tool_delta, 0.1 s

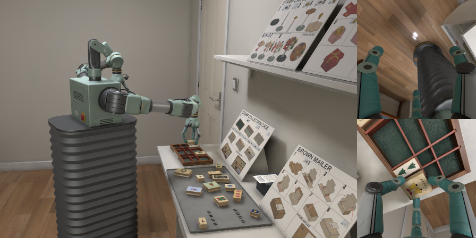R 94 633 1916, -3 100 -9, -71 5 70, 56, tips 0 -36 146, 31 18 146, -32 18 147. L -390 394 2084, 0 100 0, 100 0 -8, 142, tips 0 82 147, 71 -41 147, -71 -41 147. Base. Camera 1507, 0 25 97, 100 -2 0

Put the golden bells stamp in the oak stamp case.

R499500506500500500485t500506499i497498499m506493498 L500500500 B500500500
